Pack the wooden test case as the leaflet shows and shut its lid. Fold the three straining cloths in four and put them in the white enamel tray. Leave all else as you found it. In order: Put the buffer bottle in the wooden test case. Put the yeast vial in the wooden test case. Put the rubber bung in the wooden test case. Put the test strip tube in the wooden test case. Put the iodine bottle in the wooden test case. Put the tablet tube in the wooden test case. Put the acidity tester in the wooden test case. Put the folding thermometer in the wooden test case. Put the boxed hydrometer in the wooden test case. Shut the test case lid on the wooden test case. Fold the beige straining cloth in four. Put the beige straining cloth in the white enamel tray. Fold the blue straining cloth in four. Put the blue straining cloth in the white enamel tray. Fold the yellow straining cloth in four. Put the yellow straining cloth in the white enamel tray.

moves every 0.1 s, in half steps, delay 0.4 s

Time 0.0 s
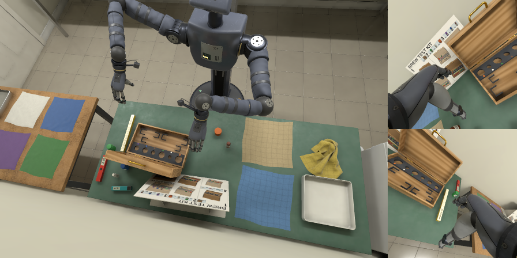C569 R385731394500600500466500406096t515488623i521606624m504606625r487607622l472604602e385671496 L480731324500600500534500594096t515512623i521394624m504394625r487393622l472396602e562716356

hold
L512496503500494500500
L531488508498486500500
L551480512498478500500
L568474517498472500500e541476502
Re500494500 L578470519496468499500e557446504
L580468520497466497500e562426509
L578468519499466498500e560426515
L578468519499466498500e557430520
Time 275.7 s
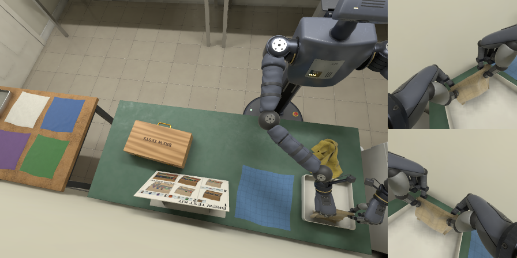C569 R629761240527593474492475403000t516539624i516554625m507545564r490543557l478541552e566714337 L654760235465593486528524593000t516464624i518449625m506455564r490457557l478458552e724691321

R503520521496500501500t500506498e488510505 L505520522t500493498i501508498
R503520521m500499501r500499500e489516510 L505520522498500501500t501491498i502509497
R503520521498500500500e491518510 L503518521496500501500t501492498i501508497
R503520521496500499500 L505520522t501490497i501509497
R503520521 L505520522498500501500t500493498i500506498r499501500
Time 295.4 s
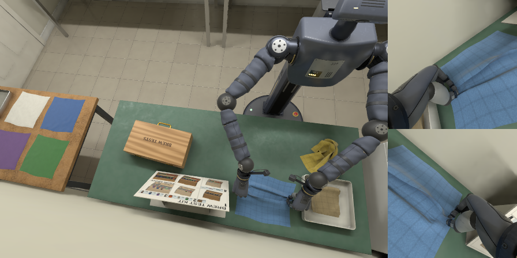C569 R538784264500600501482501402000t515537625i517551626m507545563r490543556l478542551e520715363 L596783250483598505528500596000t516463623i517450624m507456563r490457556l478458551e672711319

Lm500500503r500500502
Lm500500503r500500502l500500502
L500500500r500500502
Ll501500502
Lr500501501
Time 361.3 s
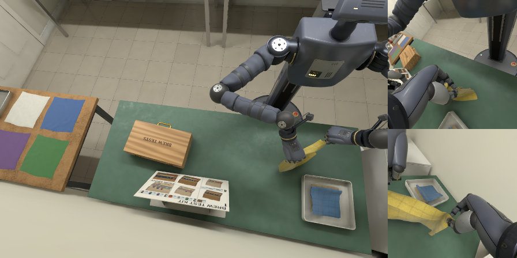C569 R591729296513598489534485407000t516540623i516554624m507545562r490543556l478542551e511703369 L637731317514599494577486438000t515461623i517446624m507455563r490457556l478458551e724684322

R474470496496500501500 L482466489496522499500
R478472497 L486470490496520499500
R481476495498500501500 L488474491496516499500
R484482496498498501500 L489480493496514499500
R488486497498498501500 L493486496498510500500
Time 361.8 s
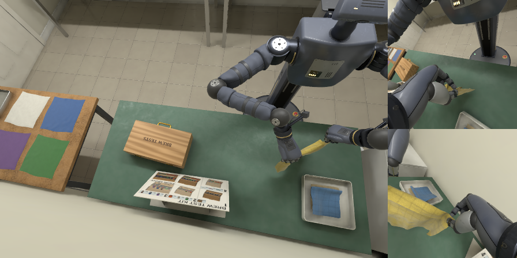C569 R583720294513598485535481408000t516540623i516554624m507545562r490543556l478542551e508699373 L632721313512598487562482423000t515461623i517446624m507455563r490457556l478458551e715678319

R494492499498500500500 L497492497
hold
hold
hold
hold
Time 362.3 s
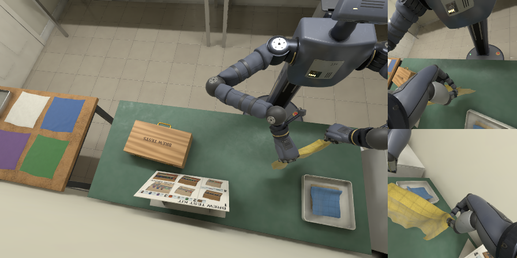C569 R579715293512598483536479409000t516540623i516554624m507545562r490543556l478542551e507697375 L629715311511598483551480416000t516461623i517446624m507455563r490457556l478458551e708675318

hold
hold
hold
hold
hold
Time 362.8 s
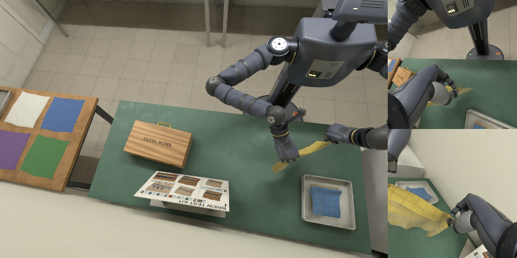C569 R579715293512598482535479409000t516540623i516554624m507545562r490543556l478542551e507697375 L629715311511598483551480417000t516461623i517446624m507455563r490457556l478458551e707675318

hold
hold
hold
hold
hold
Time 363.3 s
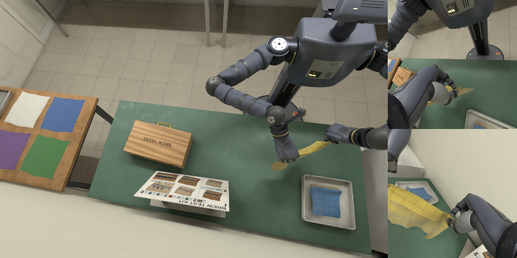C569 R579715293512598482535479409000t516540623i516554624m507545562r490543556l478542551e507697375 L629715311511598483551480417000t516461623i517446624m507455563r490457556l478458551e707675318

hold
hold
hold
hold
hold
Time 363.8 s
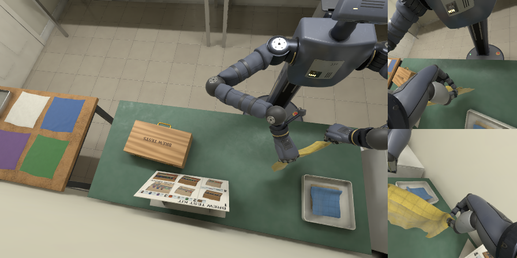C569 R579715293512598482535479409000t516540623i516554624m507545562r490543556l478542551e507697375 L629715311511598483551480417000t516461623i517446624m507455563r490457556l478458551e707675318

hold
hold
hold
R500500502 L500500502
R491502510 L493500511
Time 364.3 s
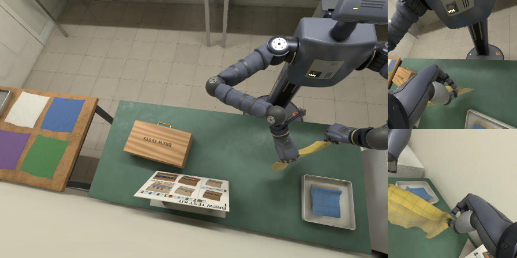C569 R579715293512598482535479409000t516540623i516554624m507545562r490543556l478542551e507697375 L629715311511598483551480417000t516461623i517446624m507455563r490457556l478458551e707675318

R481502518 L485502519500502500500
R471502528 L474502529
R464502537502500500500 L469504536
R462504538e476490554 L468504538
R462506538 L470504538
R462504538 L470504538502502500500
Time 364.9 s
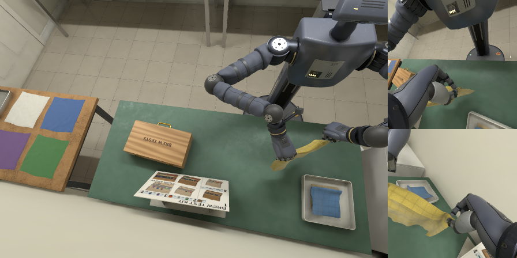C569 R576715296512598482535479409000t516540623i516554624m507545562r490543556l478542551e505697378 L627716314511598483551480416000t516461623i517446624m507455563r490457556l478458551e706675317

R462504536502500500500 L468504538e476494498
R462504536 L468504538
R462504538 L468504538500500502500
R462504538 L470504538501502502500
R462504536502500500500 L470504538
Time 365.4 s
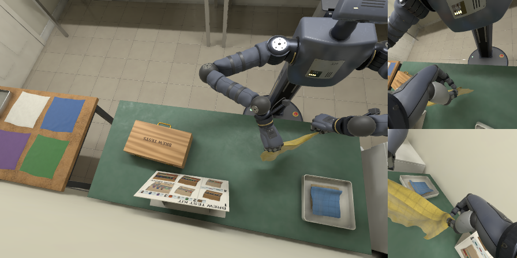C569 R565716307512598483535480409000t516540623i516554624m507545562r490543556l478542551e499696393 L618717324511598483550480416000t516461623i517446624m507455563r490457556l478458551e700675316

R462504536 L468504538
R462504536 L468504538
R462504538502498500500 L468504538e468490503
R462504538 L468504538501502502500e466490504
R462504538 L470504538
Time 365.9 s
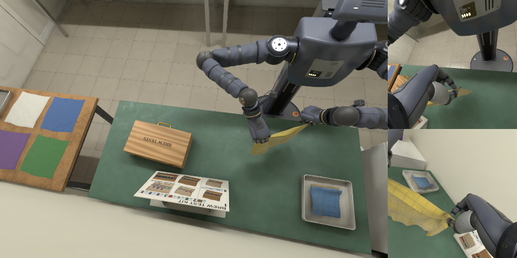C569 R555718317511598484535481408000t516540623i516554624m507545562r490543556l478542551e496693409 L609718335510598484549481415000t516461623i517446624m507455563r490457556l478458551e692674316

R464504537 L471504536
R467504533502500500500 L473504533
R471504528 L476504529
R476502521 L482502522
R484502515 L488500516
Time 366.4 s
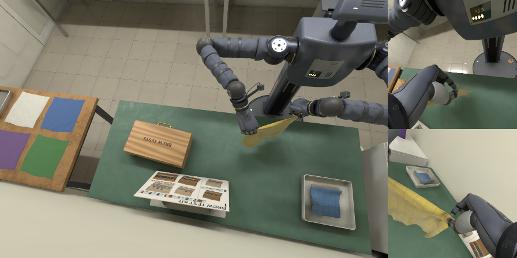C569 R544719327511598485536482408000t516540623i516554624m507545562r490543556l478542551e497689427 L600719345509598484548482414000t516461623i517446624m507455563r490457556l478458551e683672317

R492502508 L494500509
L500500502500502500500
hold
hold
L500500500
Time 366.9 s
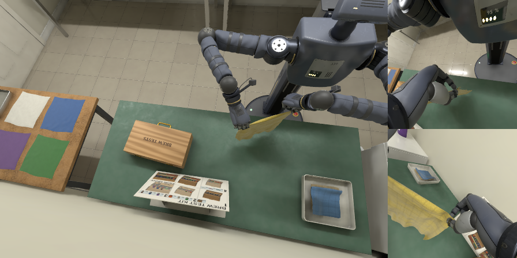C569 R537720334511598486536483408000t516540623i516554624m507545562r490543556l478542551e499686437 L595720352509598484549482414000t516461623i517446624m507455563r490457556l478458551e676672318

R502498500
hold
hold
R500500500
hold
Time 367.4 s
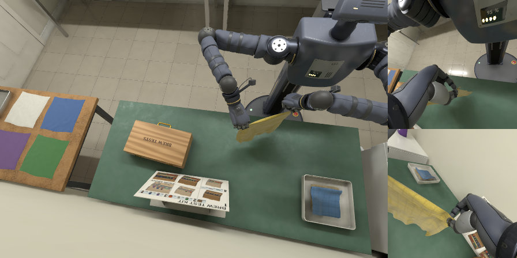C569 R537720334511598486536483408000t516540623i516554624m507545562r490543556l478542551e499686438 L595720352509598484548482414000t516461623i517446624m507455563r490457556l478458551e675672318

hold
hold
hold
hold
hold
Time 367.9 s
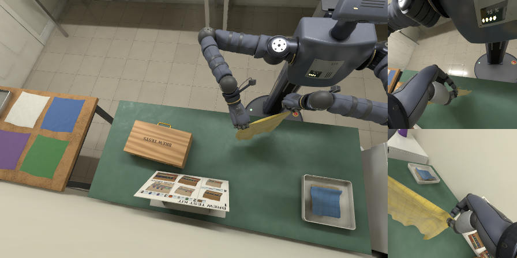C569 R537720334511598486536483408000t516540623i516554624m507545562r490543556l478542551e499686438 L595720352509598484548482414000t516461623i517446624m507455563r490457556l478458551e675672318

hold
hold
hold
hold
hold
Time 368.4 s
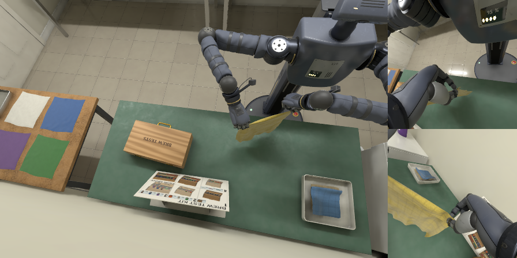C569 R537720334511598486536483408000t516540623i516554624m507545562r490543556l478542551e499686438 L595720352509598484548482414000t516461623i517446624m507455563r490457556l478458551e675672318

R503506495 L501506494
R505512489 L503512486
R507518481 L505518479
R510522476 L504522474502500500500
R512522474 L504522474
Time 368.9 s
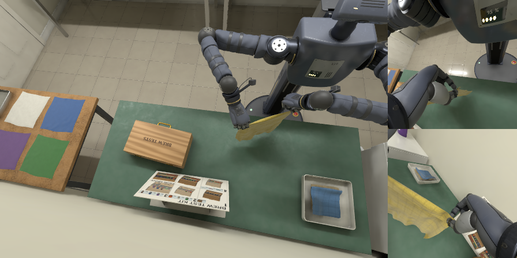C569 R537720334511598486536483408000t516540623i516554624m507545562r490543556l478542551e499686438 L595720352509598484548482414000t516461623i517446624m507455563r490457556l478458551e675672318

R510522476 L506520475e511510497
R510520476 L509518473e513506497
R511516472 L509518471
R511514470 L508516469
R511514470 L508514469
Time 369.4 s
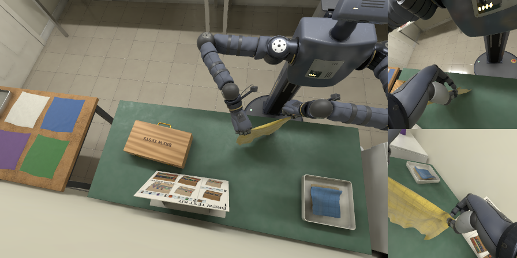C569 R540725328511598486536483408000t516540623i516554624m507545562r490543556l478542551e498688432 L596725345509599485548483414000t516461623i517446624m507455563r490457556l478458551e677676316

R510514469 L510514469
R509514471 L509514471
R511514472 L509514471
R509514471 L509516471
R509516471 L509516471
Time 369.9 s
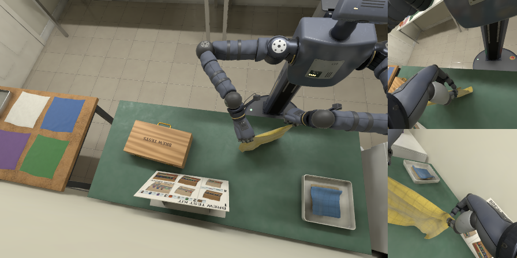C569 R543730320511598486536483408000t516540623i516554624m507545562r490543556l478542551e496691422 L598730337509599485548483414000t516461623i517446624m507455563r490457556l478458551e680679315

R509518471500502500500 L511518472500498500500e509510498
R511518472 L511520472502498500500e511506498
R509518471501500502500 L509518471501500502500
R509520473 L509518473
R509520473 L509520473502500500500
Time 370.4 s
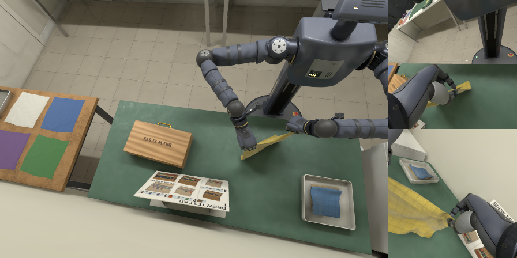C569 R545734312511598486536483408000t516540623i516554624m507545562r490543556l478542551e496695413 L601734329509599485548483414000t516461623i517446624m507455563r490457556l478458551e683683315

R509520473500500500500e505506470 L509520473
R509520473502500500500 L509520473
R509518473 L509520473
R509520473 L511522474501500502500
R509520473502500500500 L509522473
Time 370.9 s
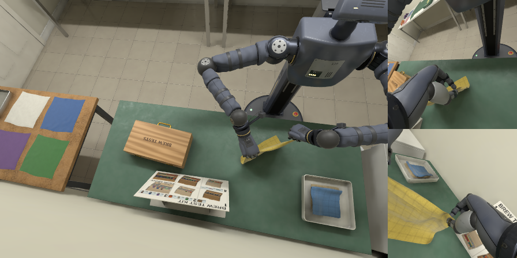C569 R548740304510599487536484408000t516540623i516554624m507545562r490543556l478542551e497699404 L603740321508599487549485414000t516461623i517446624m507455563r490457556l478458551e686686314

R509522473 L509520473502500500500
R509522473501500502500 L508520475
R508522475 L508522475502500500500
R508520475502500500500 L508522475501500502500
R508522475 L509522473501500502500
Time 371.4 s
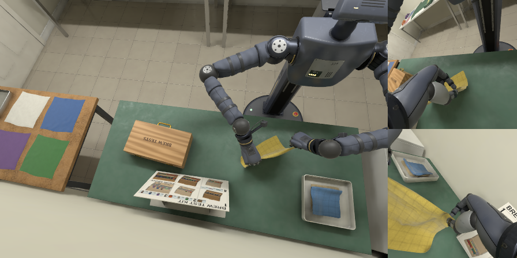C569 R550746296510599489536486408000t516540623i516554624m507545562r490543556l478542551e499702396 L605746314507599488549486414000t516461623i517446624m507455563r490457556l478458551e687691314

R508522475502500500500 L509522473
R509522473 L508522475502500500500
R509522473501502502500 L508522475e498510501
R508522475 L508522475502500500500e494506501
R507518479502500500500 L508520477
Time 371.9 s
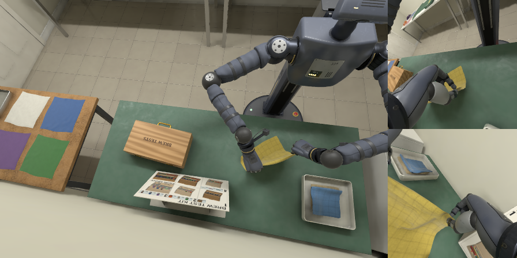C569 R552752289509599491536488408000t516540623i516554624m507545562r490543556l478542551e502706388 L608752306506599490549489414000t516461623i517446624m507455563r490457556l478458551e687695314

R507518481 L507516481501500502500
R506514485502500500500 L505514487
R505510489 L505510489
hold
hold
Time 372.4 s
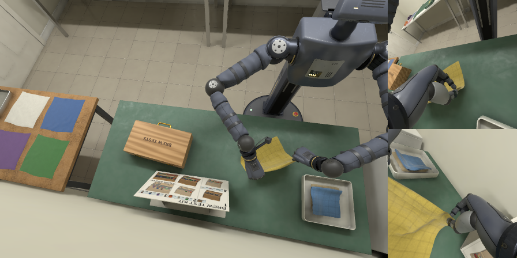C569 R554758282508599493536490407000t516540623i516554624m507545562r490543556l478542551e506709381 L610758300505600492549491413000t516461623i517446624m507455563r490457556l478458551e686698314

hold
hold
hold
hold
R500500502502498500500 L497502503502500500500
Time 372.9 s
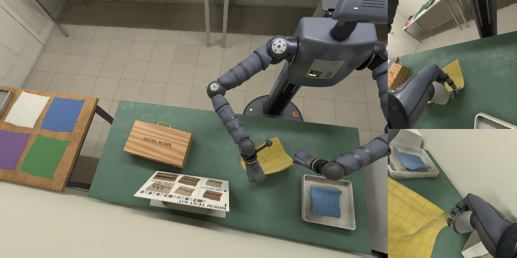C569 R555760280508599494536491407000t516540623i516554624m507545562r490543556l478542551e508710378 L610760298504600492549491413000t516461623i517446624m507455563r490457556l478458551e685700315

R499502504505498503500 L496502507504500501500
R499504504507496504500 L495504513505498503500
R499504506507496504500 L494504515505498503500
R498504508509496504500 L494506517505498503500
R498504508509496504500 L492506517505498503500
R499506506509494504500 L492506517505498503500
R499506506509494504500 L492504517505498503500
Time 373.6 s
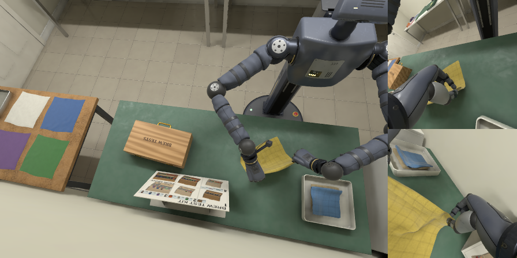C569 R554760281506600497538495408000t516540623i516554624m507545562r490543556l478542551e508710377 L610760300503600495550494413000t516461623i517446624m507455563r490457556l478458551e685701315

R499506506509496504500 L492506515505498503500
R500506508509496504500 L492506515505498503500
R500504508509494504500e505492489 L492504517505498503500
R499504506509494504500e505490489 L492504517505498503500
R499504506509496504500 L494506517505498503500
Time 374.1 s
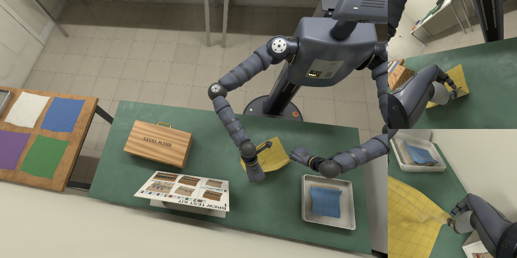C569 R554762283502600506542504409000t516540623i516554624m507545562r490543556l478542551e509709375 L607762304500600500551500414000t516461623i517446624m507455563r490457556l478458551e686704315

R498506508509496504500 L494506517505498503500
R499506506507496504500 L494504515505498503500
R499504504507496504500 L493504513505498503500
R499502504 L496504509503498503500
R500502502504498501500 L496502507
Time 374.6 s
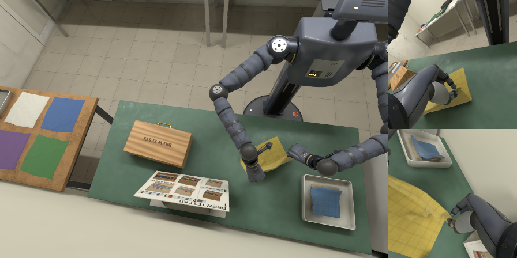C569 R553763286498599515546514412000t516540623i516554624m507545562r490543556l478542551e511708372 L605764309497600505553506415000t516461623i517446624m507455563r490457556l478458551e687706316

hold
L500500502502500500500
hold
hold
hold
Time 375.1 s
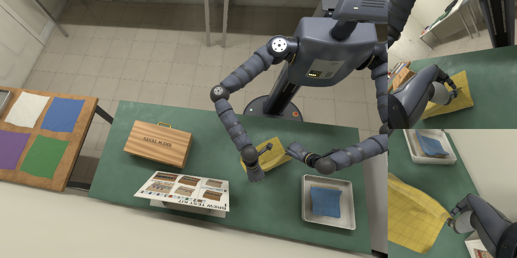C569 R553765287495598520548520415000t516540623i516554624m507545562r490543556l478542551e512708370 L603765312494599509554510417000t516461623i517446624m507455563r490457556l478458551e687709316

R499502506 L499502506
R495506511501500502500 L495506511e500498500
R494508517 L491508518501500502500e500502500
R493510521502500500500 L490508522503500503500e501508502
R490512522502500500500 L492512523505500503500e500510502
R490512522 L490512522e499514504
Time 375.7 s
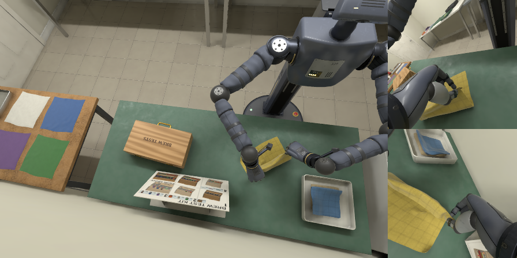C569 R553765287495598521548521415000t516540623i516554624m507545562r490543556l478542551e512708370 L603765313494599510554511417000t516461623i517446624m507455563r490457556l478458551e687709316

R492512523502500500500 L490512524503498503500e501518504
R491512520503502503500 L490512524503498503500e499516504
R491514518 L491514520503500503500e497512503
R491514518502500500500 L490514522503500503500e495512503
R491514520502500500500 L490514522503500503500e497514503
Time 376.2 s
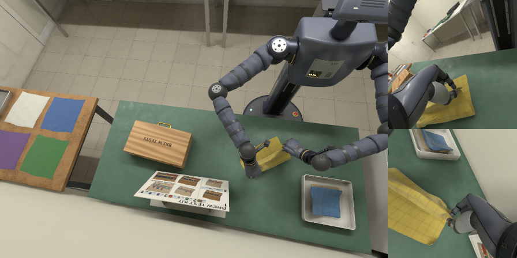C569 R550768293493597522548522415000t516540623i516554624m507545562r490543556l478542551e509708374 L601768318492599512554515417000t516461623i517446624m507455563r490457556l478458551e687711317

R493516519502500500500 L491516520503500503500e497512503
R491516518502500500500 L491516520505500503500e497516505
R492516517502500500500 L493516519
R494514517501500502500 L494516517503500503500
R494512515 L492514515
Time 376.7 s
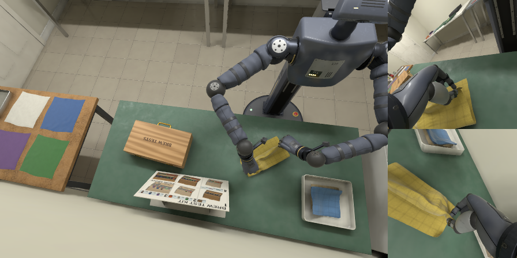C569 R548771299492597524547525415000t516540623i516554624m507545562r490543556l478542551e507709378 L598771325490598516554519418000t516461623i517446624m507455563r490457556l478458551e687715318

R495510511502500500500 L495510513502500500500
R496508507 L496506509502500500500
hold
R500500502
L502500500
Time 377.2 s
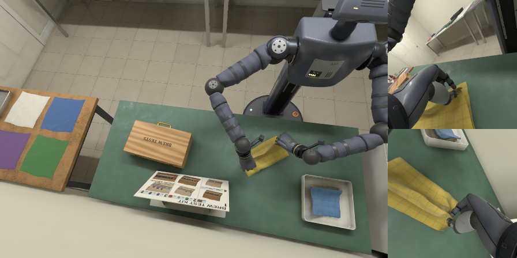C569 R546776303491596525547527416000t516540623i516554624m507545562r490543556l478542551e505709382 L595776330487597519553523419000t516461623i517446624m507455563r490457556l478458551e685719319

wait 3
R500502498 L500502500
R500506498498500500500 L500506500
R500508498 L500508498498500500500
R500510498497498497500 L502510499497500497500
R500510498497498497500 L502508499497500497500
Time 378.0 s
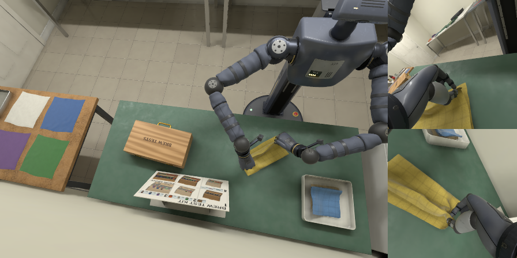C569 R545777304491596526547527416000t516540623i516554624m507545562r490543556l478542551e505710383 L595777331487597520553524419000t516461623i517446624m507455563r490457556l478458551e685720320

R500508498497500497500 L501508496496500499500
R503506497497500497500 L501506496496500499500
R501506496496500499500 L503506497497500497500
R501504496494500499500 L503504497497500497500
R502504499495500497500 L503504497497500497500
